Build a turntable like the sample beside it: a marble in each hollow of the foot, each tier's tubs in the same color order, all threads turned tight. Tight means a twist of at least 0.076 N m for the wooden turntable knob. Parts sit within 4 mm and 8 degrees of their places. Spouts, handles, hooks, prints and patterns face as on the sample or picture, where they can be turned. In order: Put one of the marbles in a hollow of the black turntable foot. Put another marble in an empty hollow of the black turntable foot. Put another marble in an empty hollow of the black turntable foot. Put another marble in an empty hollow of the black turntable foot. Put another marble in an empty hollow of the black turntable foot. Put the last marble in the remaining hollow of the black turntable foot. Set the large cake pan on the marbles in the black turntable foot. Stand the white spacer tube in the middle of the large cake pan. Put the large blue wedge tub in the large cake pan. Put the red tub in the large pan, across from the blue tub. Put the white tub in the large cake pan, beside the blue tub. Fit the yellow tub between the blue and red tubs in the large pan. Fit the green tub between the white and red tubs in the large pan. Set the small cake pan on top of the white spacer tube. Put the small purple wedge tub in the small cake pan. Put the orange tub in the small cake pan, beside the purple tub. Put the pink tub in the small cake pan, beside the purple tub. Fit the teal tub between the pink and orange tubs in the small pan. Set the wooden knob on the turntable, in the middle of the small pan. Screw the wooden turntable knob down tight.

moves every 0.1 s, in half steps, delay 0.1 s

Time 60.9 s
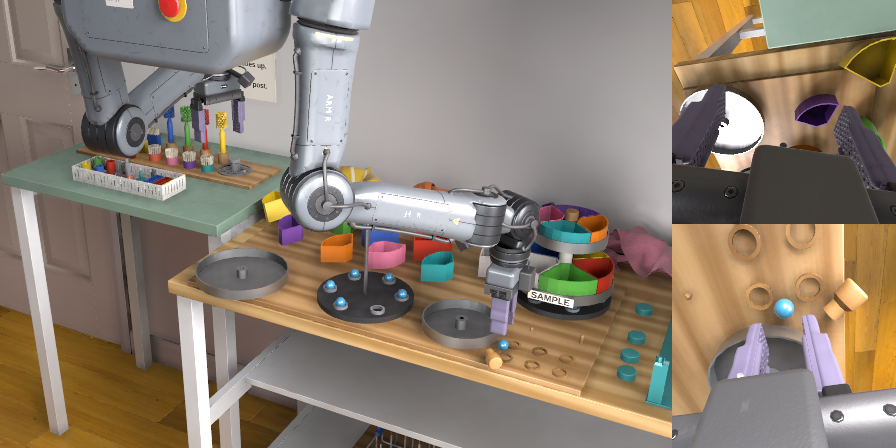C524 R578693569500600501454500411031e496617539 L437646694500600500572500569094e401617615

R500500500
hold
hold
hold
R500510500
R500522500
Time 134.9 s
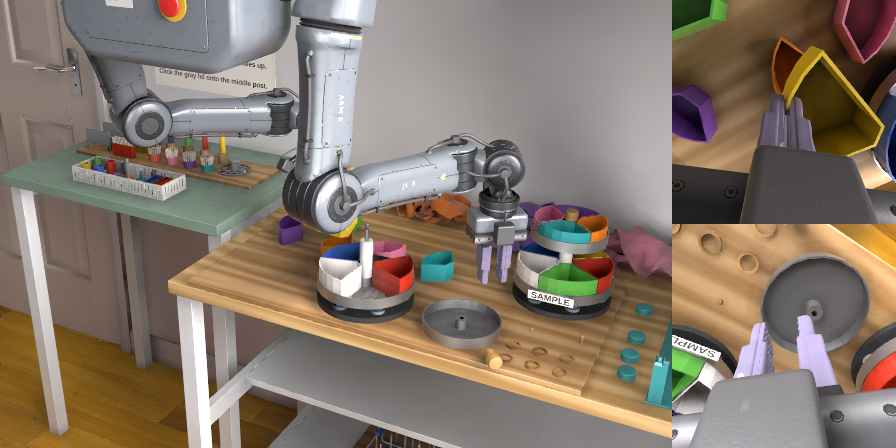C524 R573674579500600500402500481024e498617536 L502677664518598507533500406003e412613624

L545484474499538498500
L545486466500538500500
L545486461500536500500e537484514
L543486458500536500500e538482515
L543484458500536500500
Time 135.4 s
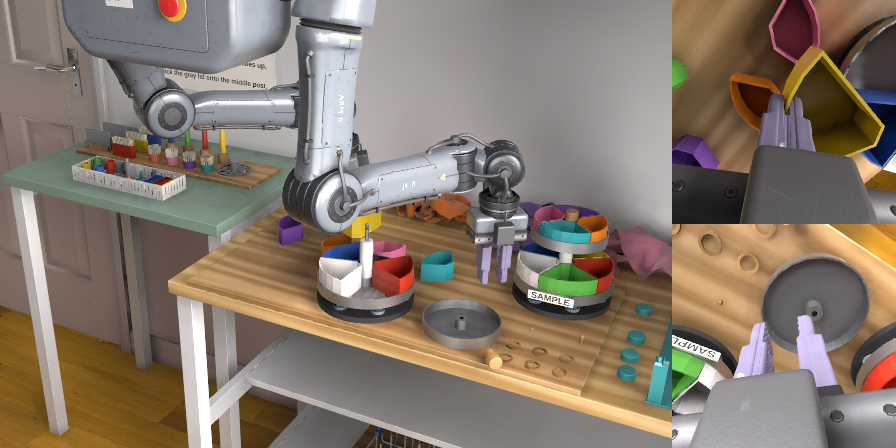C524 R573674579500600500402500481024e498617536 L515673655520598500498500400003e422610626

L543484455500536500500
L545486454500538500500e544476510
L543488455500538500500e549468522
L542494456500536500500e550462527
L535512461497530500500e547458526
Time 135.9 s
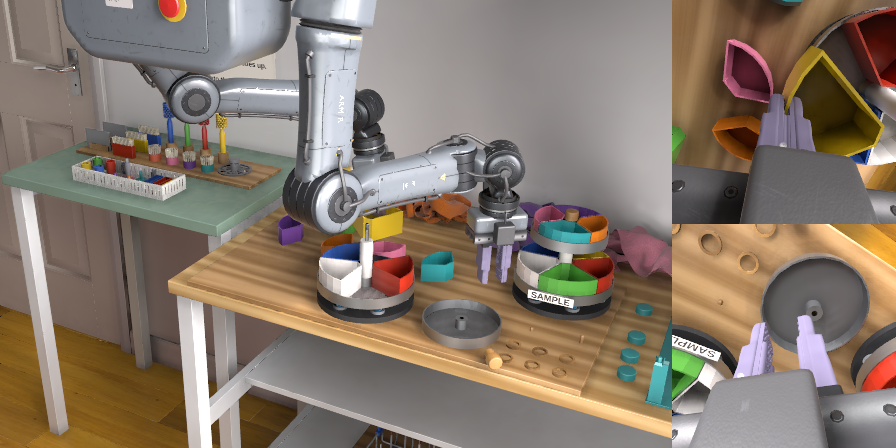C524 R573674580500600500402500481024e498617536 L527670643518598494462501407003e434603630

L527542470497524500500e541464519
L516556485500516500500e530476509
L507550492e519484505
L502534499e511488504
Le505494503
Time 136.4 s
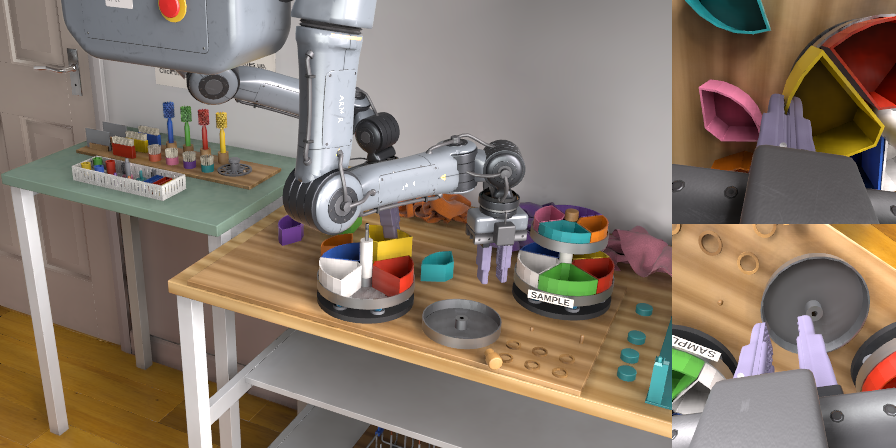C524 R573674579500600500402500481024e498617536 L532681637517598490448500414003e445594634

hold
L500500500
hold
hold
Le505490506
Le509484511
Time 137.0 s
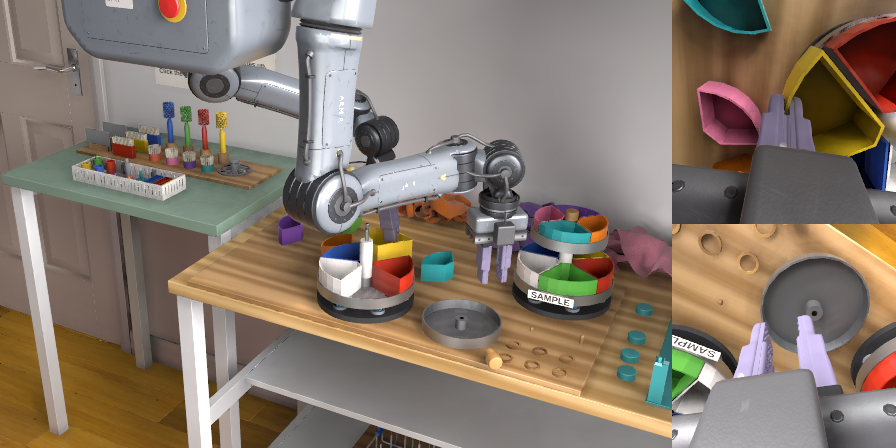C524 R573674579500600500402500481024e498617536 L532682637517598490448500414003e445594634

L499500498
L495500494
L491500489
L490502488
L493506488
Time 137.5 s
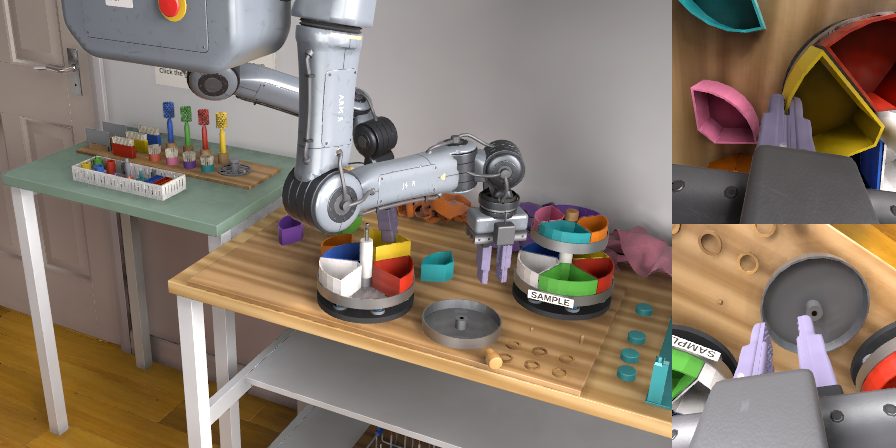C524 R573674579500600500402500481024e498617536 L531682635517598490448500414003e445593635

L495512494
L499518498
L500522500
L501522502
L501520502
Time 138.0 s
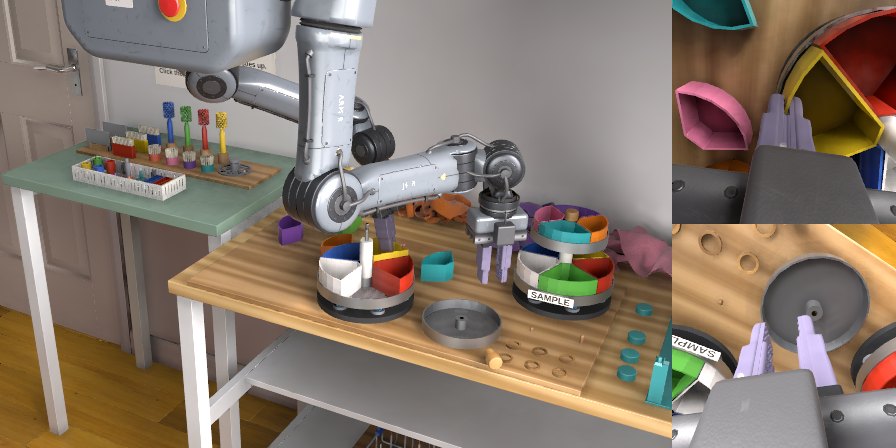C524 R573674579500600500402500481024e498617536 L530686634517598490448500414003e445594634

L500514500502500499521
L500506500
L498502501500500500500
hold
hold
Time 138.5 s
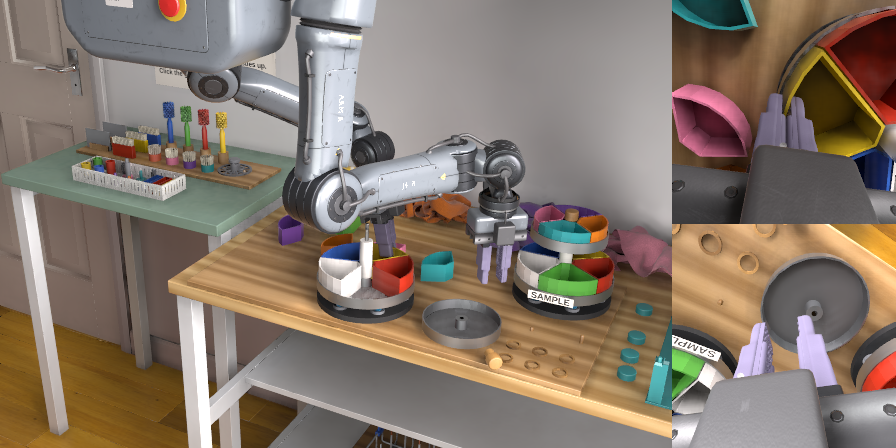C524 R573674579500600500402500481024e498617536 L530689634517598490448501414020e446594633

hold
hold
hold
L498490501
L496478501
L494462502e484504518
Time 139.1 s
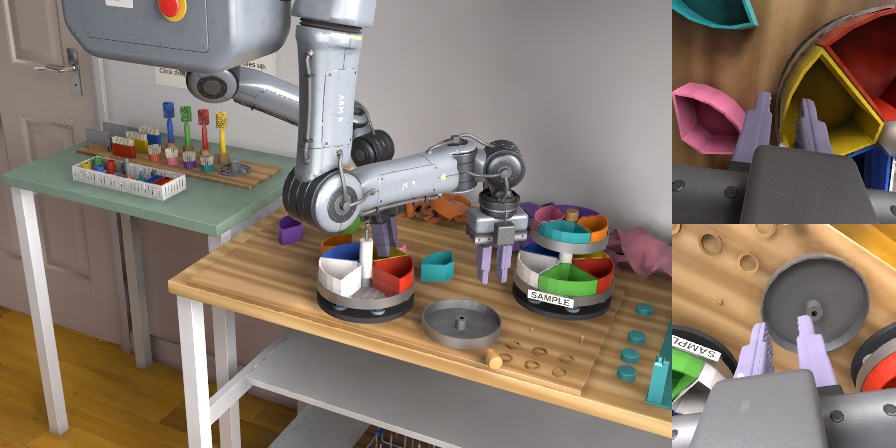C524 R573674579500600500402500481024e498617536 L530686634517598491448501414024e444595634

L494452502
L498458504
L497474503
L498486501
L500496500
